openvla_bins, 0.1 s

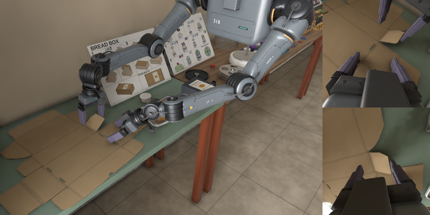R -293 40 1131, -13 81 57, 67 -35 65, 80. L -193 98 1106, -79 43 43, 15 -55 82, 94. Camera 1520, 1 -83 -56

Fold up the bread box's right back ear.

127 126 124 129 127 129 245 128 128 128 128 128 128 255
